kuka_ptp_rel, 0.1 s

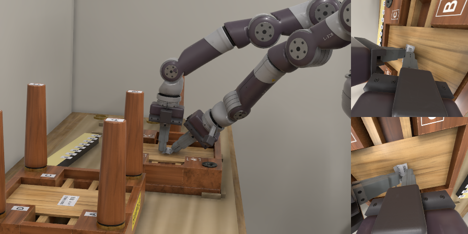R joints 1 67 31 26 0 51 -91, 617 -202 928, 7 0 -100, 100 0 7, 0. L joints -42 63 49 27 70 -16 -129, 575 -200 931, 70 -28 -66, -69 -4 -72, 0. Torso joints 853. Base. Camera 509 1421 1391, 5 -97 -22, -100 -6 6

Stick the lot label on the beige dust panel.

R: GRIP(0.3)
L: GRIP(0.0)
